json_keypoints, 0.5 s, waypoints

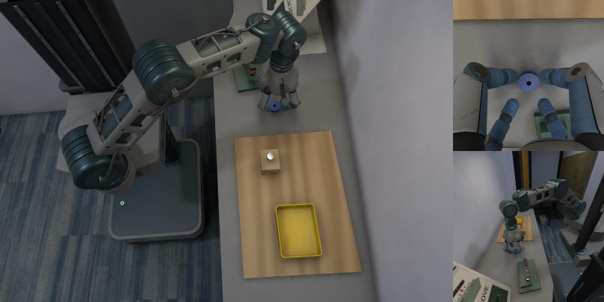R -16 546 47, 0 0 -100, -72 -69 0, 49, tips 0 -34 157, 34 0 157, 0 34 157, -35 0 157. Base. Camera 484 412 810, -41 -3 -91, 6 100 -6
{"arm": {"points": [-15.5, 546.4, 167.0, 9.4, 570.3, 47.0, -40.7, 522.5, 47.1], "thumb": [0.0, -34.1, 156.9], "index": [34.3, 0.0, 157.3], "middle": [0.0, 34.1, 157.5], "ring": [-34.7, 0.0, 157.3]}, "base": [0.0, 0.0, 0.000]}

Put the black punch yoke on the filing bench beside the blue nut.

{"arm": {"points": [-71.3, 523.9, 247.2, -37.0, 531.1, 127.3, -105.0, 515.4, 127.2], "thumb": [0.0, -33.8, 156.7], "index": [34.7, 0.0, 157.0], "middle": [0.0, 34.1, 157.0], "ring": [-35.0, 0.0, 156.9]}, "base": [-0.1, 0.0, 0.000]}
